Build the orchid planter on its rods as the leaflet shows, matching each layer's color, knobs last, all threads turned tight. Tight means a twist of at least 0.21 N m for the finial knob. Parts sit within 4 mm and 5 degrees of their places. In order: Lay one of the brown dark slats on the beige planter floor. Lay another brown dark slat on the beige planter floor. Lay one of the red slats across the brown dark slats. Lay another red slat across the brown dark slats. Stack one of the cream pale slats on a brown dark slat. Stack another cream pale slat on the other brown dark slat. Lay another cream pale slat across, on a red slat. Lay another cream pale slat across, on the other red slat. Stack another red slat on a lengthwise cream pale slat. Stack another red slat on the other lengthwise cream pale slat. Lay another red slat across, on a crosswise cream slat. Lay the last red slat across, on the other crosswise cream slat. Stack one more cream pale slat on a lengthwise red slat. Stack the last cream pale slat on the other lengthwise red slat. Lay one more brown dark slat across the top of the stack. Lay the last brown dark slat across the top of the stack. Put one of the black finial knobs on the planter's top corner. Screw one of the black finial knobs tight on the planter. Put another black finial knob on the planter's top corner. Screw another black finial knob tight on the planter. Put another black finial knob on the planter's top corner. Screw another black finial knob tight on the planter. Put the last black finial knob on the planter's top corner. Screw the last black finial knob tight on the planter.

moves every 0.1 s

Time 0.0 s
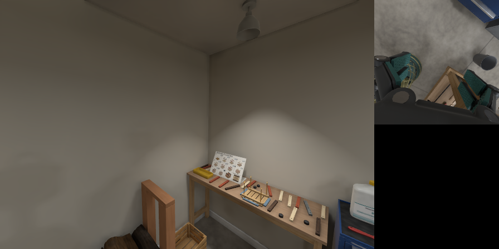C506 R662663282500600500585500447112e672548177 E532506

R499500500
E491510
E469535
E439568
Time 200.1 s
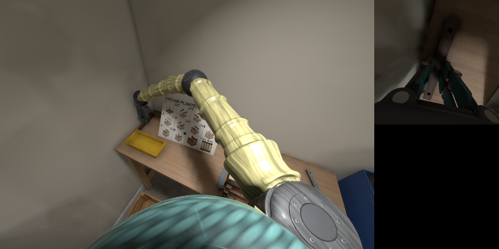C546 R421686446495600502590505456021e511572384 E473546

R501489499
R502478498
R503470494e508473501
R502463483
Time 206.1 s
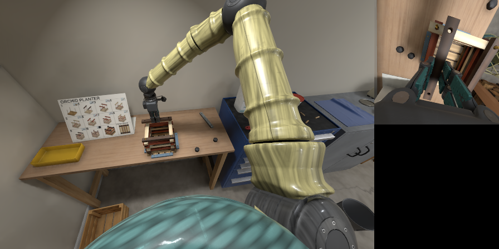C546 R453643406500600500516500401021e542511374 E473546

R500500500
hold
hold
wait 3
R500500505
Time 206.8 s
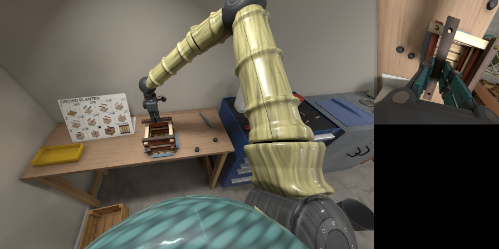C546 R453643406500600500516500401021e542511374 E473546

R500500510
R500501513500501500500e498504502
R500502513e497504502
R500502509e498504502
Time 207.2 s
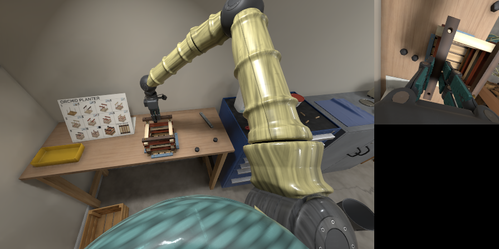C546 R453643411500600500515500401021e541513375 E473546

R500503505
R500504502
R500505500
R499506500
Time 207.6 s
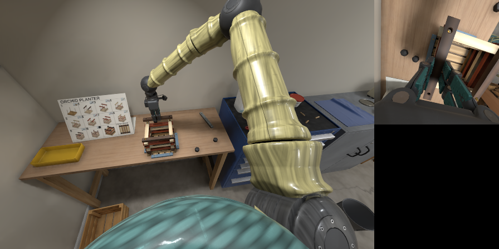C546 R453646412500600500515500401021e541514376 E473546

R499506500
hold
hold
R500499499
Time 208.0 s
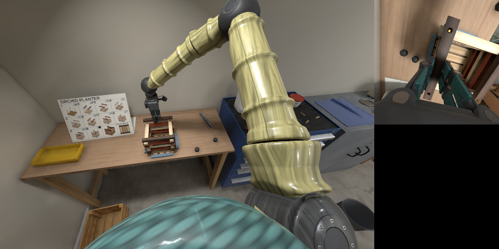C546 R453647412500600500515500401021e540515376 E473546

hold
R500500500
R500505500
R500509500
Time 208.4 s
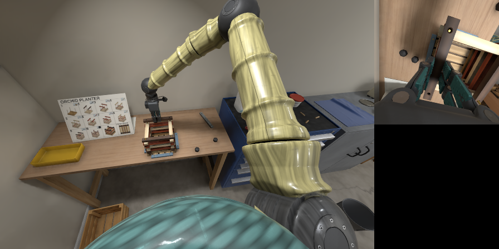C546 R453648412500600500515500401021e540516376 E473546

R500510499
R499509499
hold
R500501500500500500510
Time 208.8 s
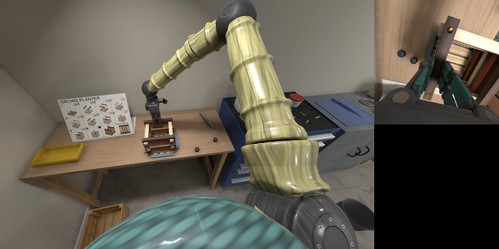C546 R453651412500600500515500401021e539518377 E473546

hold
hold
hold
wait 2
R500494499
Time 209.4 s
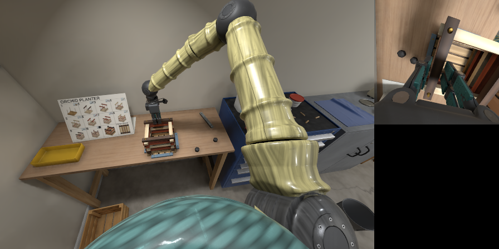C546 R453651412500600500515500401031e539518377 E473546

R499488500500500500512
R498479504500498500500
R495476511500494500500
R488492526500483500500e496514506
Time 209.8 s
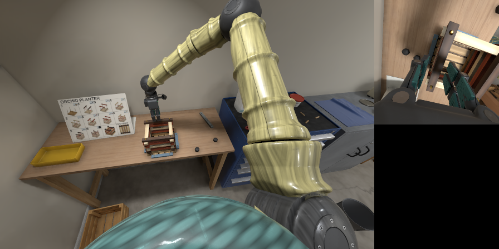C546 R453645414500600500517500401043e542516376 E473546

R481515539500472500500e486536515
R479538543500466499500e481552519
R481548540500464500500e478557518
R483550536500464500500
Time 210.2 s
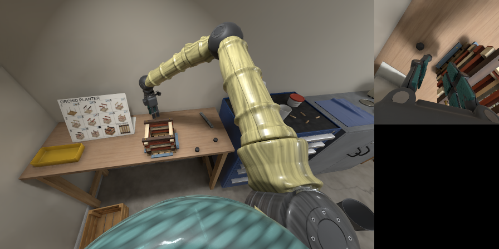C546 R445656431501600499561499421043e534535383 E473546

R484546534501466501500
R486541528502471501500
R489533523502477501500
R492522515501484501500
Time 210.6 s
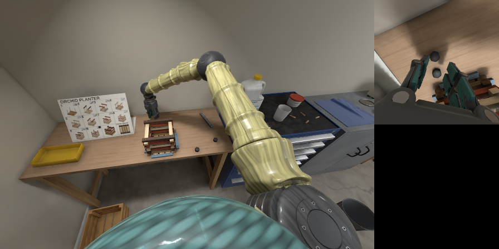C546 R440673445500600499589499454043e526557386 E473546

R495513508501491500500
R498506504501496500500
hold
hold
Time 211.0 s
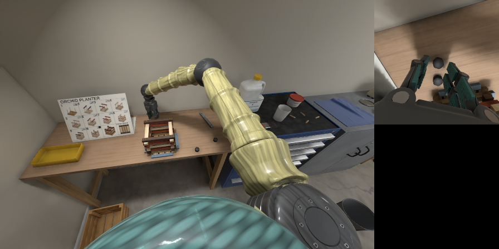C546 R438677447500600499592499462043e524562387 E473546

hold
hold
hold
hold
R501504500
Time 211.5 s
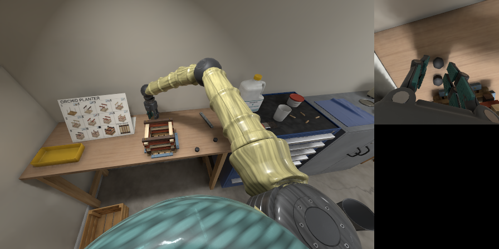C546 R438677447500600500592500462043e524561387 E473546

R503508500
R503510500
R502510500
R501513500
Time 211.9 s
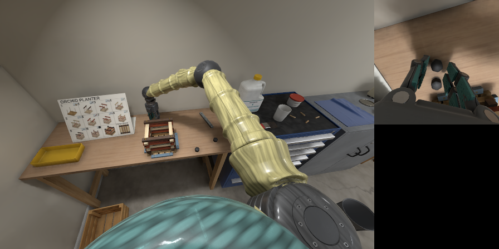C546 R439681447500600500592500462043e524564387 E473546

R500515500
R500512500
R500507500
hold
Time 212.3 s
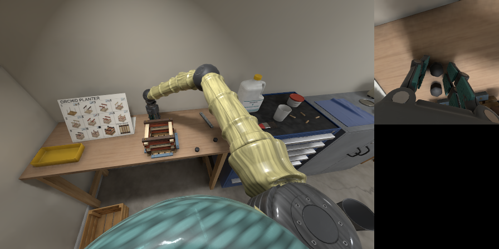C546 R440686448500600500592500462043e523567387 E473546

hold
hold
R500500499500500500460
R500500499500500500460
R500500500500500500461
